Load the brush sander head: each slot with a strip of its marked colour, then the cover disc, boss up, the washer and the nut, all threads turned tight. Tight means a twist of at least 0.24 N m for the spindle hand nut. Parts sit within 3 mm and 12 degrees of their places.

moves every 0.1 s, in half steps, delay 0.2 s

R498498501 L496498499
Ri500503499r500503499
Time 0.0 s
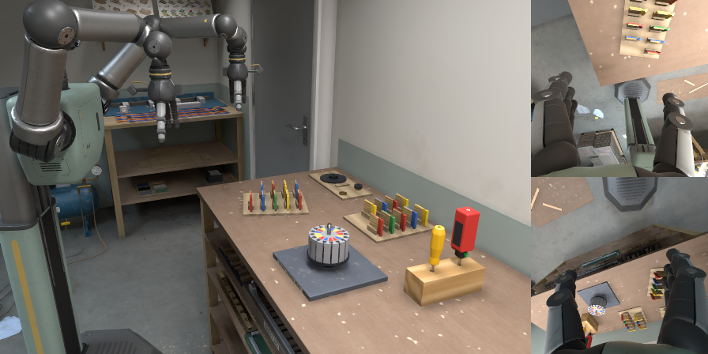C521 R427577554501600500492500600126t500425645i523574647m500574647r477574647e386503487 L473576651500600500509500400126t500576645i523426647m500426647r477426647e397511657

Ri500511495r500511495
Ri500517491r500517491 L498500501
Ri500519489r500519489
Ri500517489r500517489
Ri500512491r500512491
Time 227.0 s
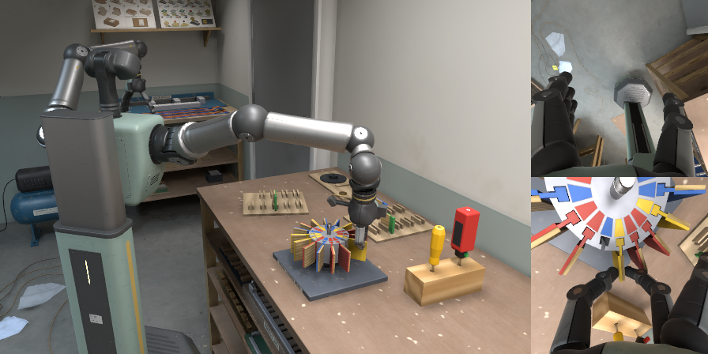C521 R564643505508597521538477590007t500490645i523604628m500514647r477604628e489566528 L350600743500600501597500475126t500576645i523426647m500426647r477426647e318536674

R508446525500480500500t500493500m500504499
R521454556497462499500i500499501m500503499r500499501
R531468587496446499500t500495500m500500499
R537484606494430500500
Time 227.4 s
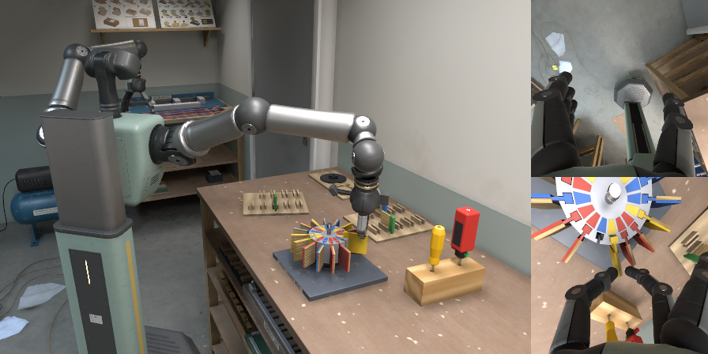C521 R565633509506597522528478593013t500486645i523604628m500517647r477604628e492560536 L349600743500600501597500475126t500576645i523426647m500426647r477426647e318536674

R542496613494418500500m500498500
R542504613496412499500
R539508611495406497500
R537508606494408496500
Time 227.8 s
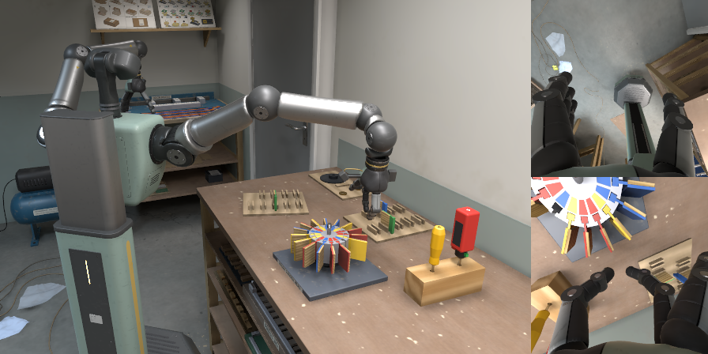C521 R575632535493598516466483592016t500483645i523603629m500516646r477603629e501557554 L350600744500600501597500475126t500576645i523426647m500426647r477426647e318536674

R538508607494406494500
R536508606496408493500
R536508606497408492500
R539508609497410492500
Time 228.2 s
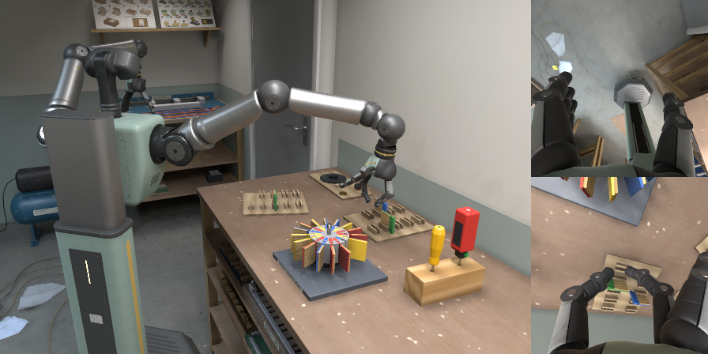C521 R583634558488599504414488549015t500483645i523603629m500516646r477603629e505556571 L350600744500600501597500475126t500576645i523426647m500426647r477426647e318536674

R541510615499412492500
R542512619502420493500
R537516612503432495500
R531522593503454495500
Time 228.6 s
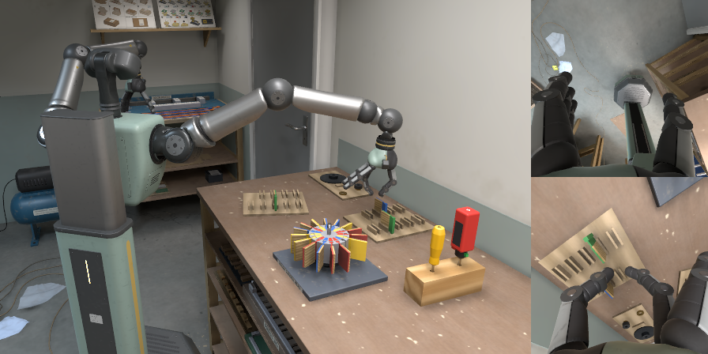C521 R592637583493600496401492486015t500483645i523603629m500516646r477603629e508559586 L350600744500600501597500475126t500576645i523426647m500426647r477426647e318535674

R527526573503474495500
R516526543501488497500
R505524515
R498512501
